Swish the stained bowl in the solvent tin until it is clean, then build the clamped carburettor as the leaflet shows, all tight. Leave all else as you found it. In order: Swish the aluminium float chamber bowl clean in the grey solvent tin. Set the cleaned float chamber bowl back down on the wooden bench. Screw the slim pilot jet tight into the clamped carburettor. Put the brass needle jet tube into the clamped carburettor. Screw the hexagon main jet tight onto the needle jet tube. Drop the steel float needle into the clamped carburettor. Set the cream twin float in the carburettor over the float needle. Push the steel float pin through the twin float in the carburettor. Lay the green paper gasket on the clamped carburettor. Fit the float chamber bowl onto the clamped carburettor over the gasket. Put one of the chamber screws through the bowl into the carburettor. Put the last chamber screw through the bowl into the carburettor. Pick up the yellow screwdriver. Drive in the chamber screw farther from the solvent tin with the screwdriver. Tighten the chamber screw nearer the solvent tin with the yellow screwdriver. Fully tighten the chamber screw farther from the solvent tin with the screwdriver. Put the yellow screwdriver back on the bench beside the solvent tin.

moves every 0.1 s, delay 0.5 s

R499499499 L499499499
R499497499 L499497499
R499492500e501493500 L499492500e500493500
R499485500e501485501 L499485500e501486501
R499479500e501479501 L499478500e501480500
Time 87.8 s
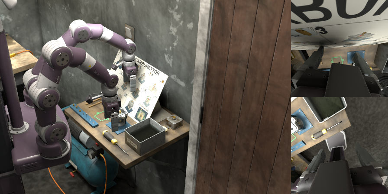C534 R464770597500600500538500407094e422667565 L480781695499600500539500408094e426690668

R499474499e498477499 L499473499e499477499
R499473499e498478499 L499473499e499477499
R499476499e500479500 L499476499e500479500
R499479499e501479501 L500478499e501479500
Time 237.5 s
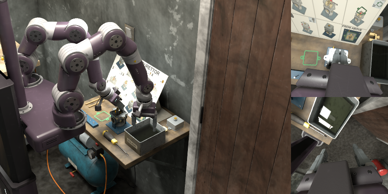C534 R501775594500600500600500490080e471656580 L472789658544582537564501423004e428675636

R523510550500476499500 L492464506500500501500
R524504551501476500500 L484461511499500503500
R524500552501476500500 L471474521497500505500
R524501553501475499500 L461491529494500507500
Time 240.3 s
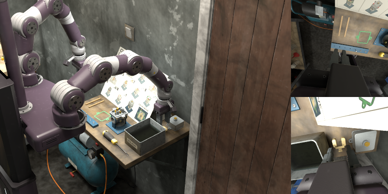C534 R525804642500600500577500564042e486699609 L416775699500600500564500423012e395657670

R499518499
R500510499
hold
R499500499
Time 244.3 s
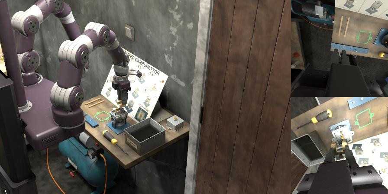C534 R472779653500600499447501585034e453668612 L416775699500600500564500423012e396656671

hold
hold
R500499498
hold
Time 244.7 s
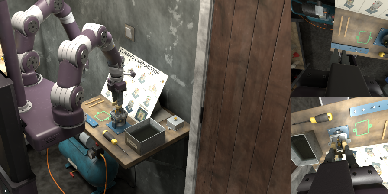C534 R468781654500600500437500577034e450669613 L416775699500600500564500423012e396656671

hold
hold
R500501499
R500503499
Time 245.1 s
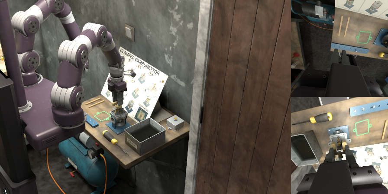C534 R468781654500600500437500578034e450669613 L416775699500600500564500423012e396656671

R500504499
R500505499500499500500
R500506498
R500505498
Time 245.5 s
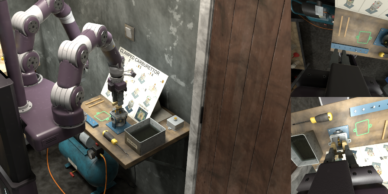C534 R468781654500600500437500578034e450669613 L416775699500600500564500423012e396656671

R500505499
R500505499
R499505499500499500500
R500505499
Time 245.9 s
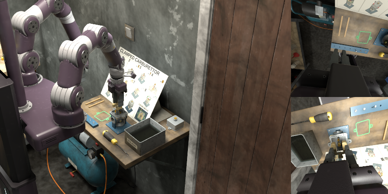C534 R468783654500600500436500577034e451671614 L416775699500600500564500423012e396656671

R500505499
R500505499
R499505498
R499505498
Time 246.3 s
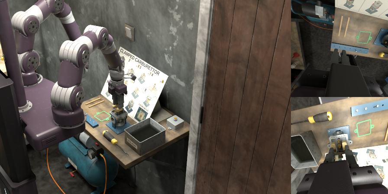C534 R468786654500600500436500577034e451673615 L416775699500600500564500423012e396656671

R500504499
R500503499
R500502499
R500502499
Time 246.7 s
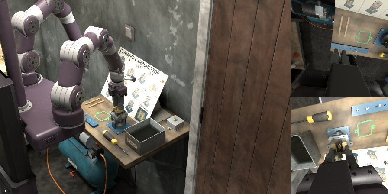C534 R468788654500600500436500576034e452674616 L416775699500600500564500423012e396656671

R500502499
R500502499
R500502499
R499502499
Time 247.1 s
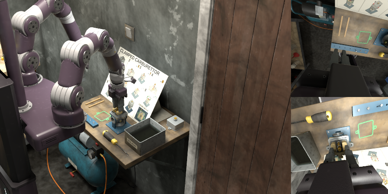C534 R468790654500600500436500576034e452676616 L416775699500600500564500423012e396656671

R499502499
R500502498
R500501498
R500501499
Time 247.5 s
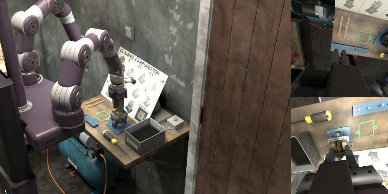C534 R468791654500600500436500576034e452677617 L416775699500600500564500423012e396656671

R500501499
hold
R499500498
R499500499
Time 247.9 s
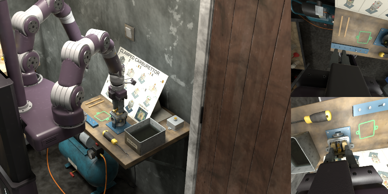C534 R468793654500600500436500576034e452678617 L416775699500600500564500423012e396656671

hold
hold
hold
R500500498500500500509 L493499507
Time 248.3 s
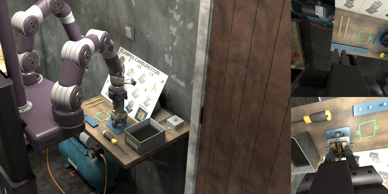C534 R468793654500600500436500576034e452678617 L416775699500600500564500423012e396656671

R500497498 L486500516
R500487499 L480500524
R498475500501501500500 L477500528
R494468501503505499500 L478500525
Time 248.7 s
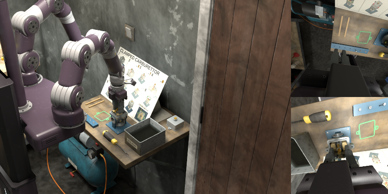C534 R468793654500600500436500576034e452678618 L416775699500600500564500423012e396656671

R488468502506510498500 L483500518
R479479506511518498500 L491499509
R474492508515523499500
R481499506511516500500e489492500 L500499499e501500499
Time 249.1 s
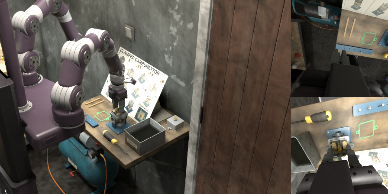C534 R468790654500600500436500577043e452677617 L410775706501600500564500423012e393657675

R493500502504506500500
hold
hold
hold
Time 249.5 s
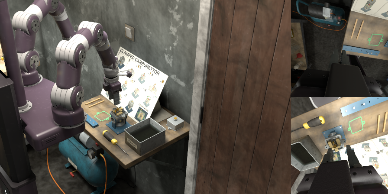C534 R462780656504599512452492587043e447667611 L404776713501600500564499423012e389659680

hold
hold
hold
hold
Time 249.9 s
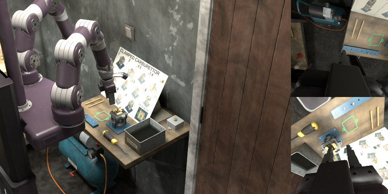C534 R459780658506598517460486591043e444665611 L404776713500600500564500423012e389659680

hold
hold
hold
R498499498501501500497
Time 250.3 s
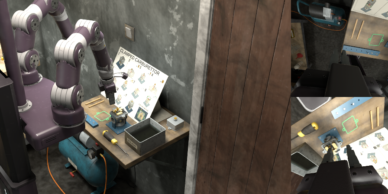C534 R458780658506598518460486591043e444665611 L404776713500600500564500423012e389659679

R494499500503505501500
R490499502506509501500
R486499503507511502500
R485498504508511503500
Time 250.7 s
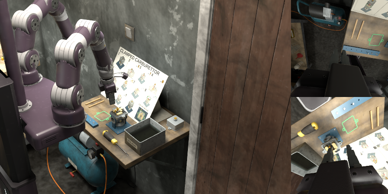C534 R459780658506598517460486591043e444665611 L404776713500600500564500423012e389659680

R483499504508512503500
R477499506511518506500
R470501508514523510500
R469506509514526515500
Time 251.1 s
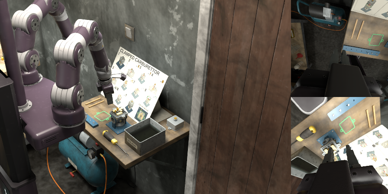C534 R456780659506597522469481593040e443664611 L404776713500600500564500423012e389659679

R471512507513525520500e494514505 Le500500501
R475519505511522527500
R470527507511521536500
R475534504506520538500
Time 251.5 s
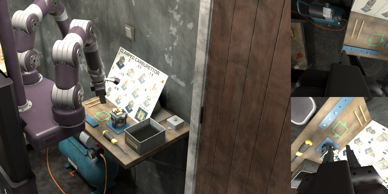C534 R448780661506594534492466594040e438664610 L404776713500600500564500423012e389659680

R481529503504519537500
R482529500500518536500
R483527500498517532500
R487522501497514523500
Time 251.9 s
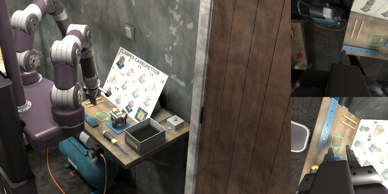C534 R436786665494587549536456582040e436669610 L404775713500600500564500423012e389658680

R492517501496510515500
R496509500498505507500
R499503499499502502500
hold
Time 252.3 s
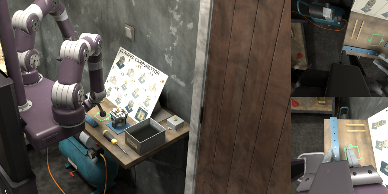C534 R428798667467575557573483566040e444684622 L404776713500600500564500423012e389659680

hold
hold
hold
hold
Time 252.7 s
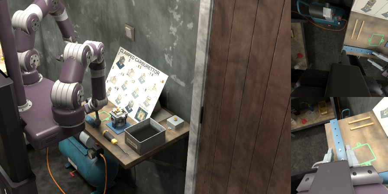C534 R425804667460571558583500556040e446695625 L404776713500600500564500423012e389659680

hold
hold
L500498498
hold
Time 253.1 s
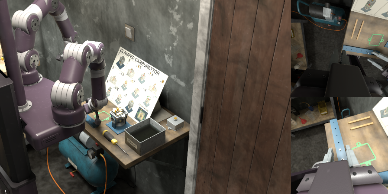C534 R425805667460571558583500556040e446695625 L404776713500600500564500423012e389659680

hold
R500500499501500500497 L500499498e499504496
R499506499501500500496 Le499504496
R498512499
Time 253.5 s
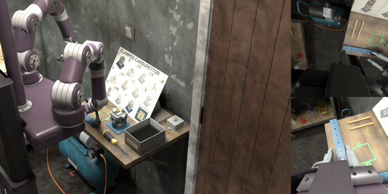C534 R425805667460571558583500556040e446695625 L404776713500600500564500423012e389659680

R499513499500500500497
R499512499
R500507499500500500497
hold
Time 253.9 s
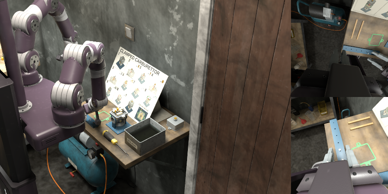C534 R425805668460571559583500556036e446695625 L404776713500600500564500423012e389659679

R500499498500500500497
hold
R500499498500500500497
hold
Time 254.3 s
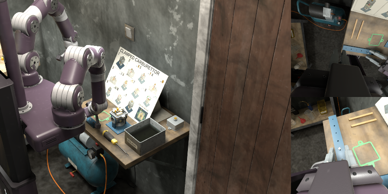C534 R424810668460571559583500556030e446700626 L404776713500600500564500423012e389659678

R500499499500500500477
hold
hold
hold
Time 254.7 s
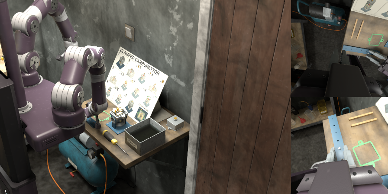C534 R424811668460571558583500556024e446701626 L404775713500600500564500423012e389659678

hold
hold
hold
Re502500508 Le500500499
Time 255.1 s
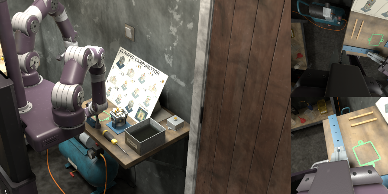C534 R424811668460571558583500556005e446701626 L404776713500600500564500423012e389659678

Re503500514 Le500501499
Re504500514 Le500501499
Re503501512 Le500501499
hold
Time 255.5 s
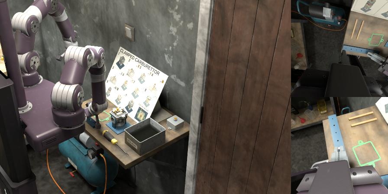C534 R424811668460571558583500556005e446701626 L404776713500600500564500423012e389659678

L500499498
R500490498500501501500
R501479497499503502500
R504475495496510505500
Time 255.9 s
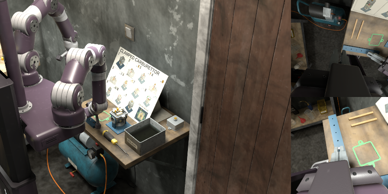C534 R424811668460571558583500556006e447700630 L404775713500600500564500423012e388660678

R507477493492517507500
R509478491490522507500
R511477490489526505500
R512476490489528503500
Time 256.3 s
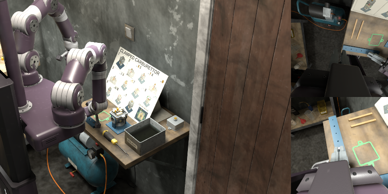C534 R425808667460571559583501555006e447699632 L404776713500600500564500423012e388660678

R513476489489529501500
R513476489490530501500
R512476489491530501500
R513477488491530503500
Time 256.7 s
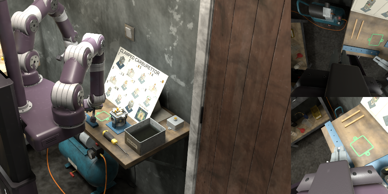C534 R428798665470575559594514531006e446688629 L404776713500600500564500423012e388660678

R513480487492529506500
R515483486490529509500
R517487485487529511500
R519491483482530511500
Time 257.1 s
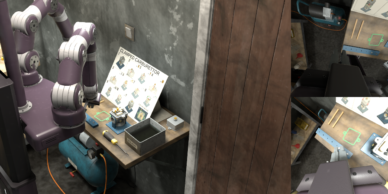C534 R434788661492583556598518487006e438673625 L404776713500600500564500423012e388660678

R521495482478530511500
R522498481478530511500
R524499481480531509500
R527500483486531507500
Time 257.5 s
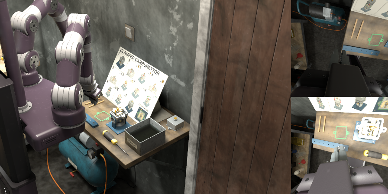C534 R439781655505590544581522446006e435661619 L404775713500600500564500423012e389660678

R527500488494531506500
R525500492500531510500
R523499495503530516500
R523498499506530522500
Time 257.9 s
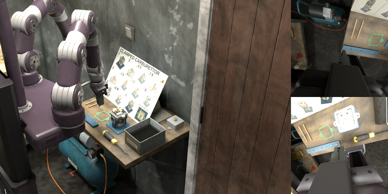C534 R448779648502599513547511412006e440656616 L404776713500600500564500423012e388660678

R523498502509530527500
R523497504511529529500
R524495505511528529500
R525495505510528526500
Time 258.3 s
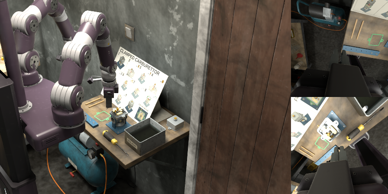C534 R459779644493600506502506400006e450658615 L404776713500600500564500423012e388660678

R525497504508528522500
R522509503506524515500
R517522501504518508500
R510529500501510503500
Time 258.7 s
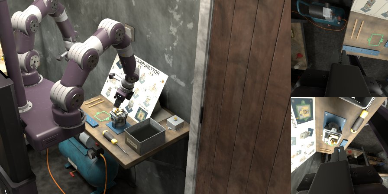C534 R468778646462588527457509410006e468663608 L404776713500600500564500423012e388660678

R503527499500504501500
R499517499
hold
hold
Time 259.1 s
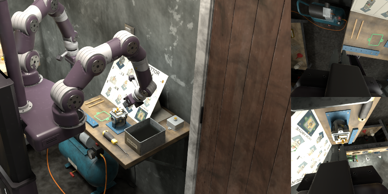C534 R478780648453572552426501432006e482673601 L404775713500600500564500423012e388660678

hold
R499500499
hold
R499500500
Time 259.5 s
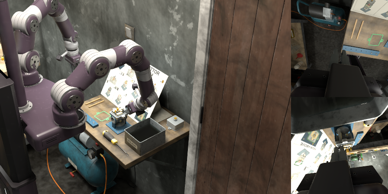C534 R480789648455570555422500437006e487683602 L404775713500600500564500423012e388660678

R498500502
R496501503
R495501503
R496501503
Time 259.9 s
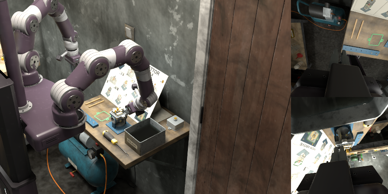C534 R480790648455571555422500437006e487683602 L404775713500600500564500423012e388660678

R497500503
R497499503
R497499503
R497499502
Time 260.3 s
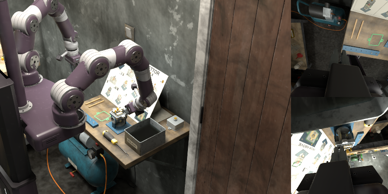C534 R479790649455571555422500437006e486684603 L404775713500600500564500423012e388660678

R497499501
R497499501
R497499501500499500500
R497499501
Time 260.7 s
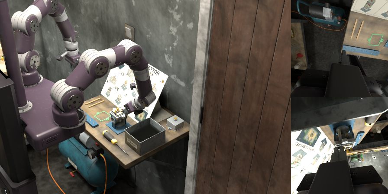C534 R478790650455571555422500437006e485684604 L404775713500600500564500423012e388660678

R497499502
R497499501
R497499501
R497499501
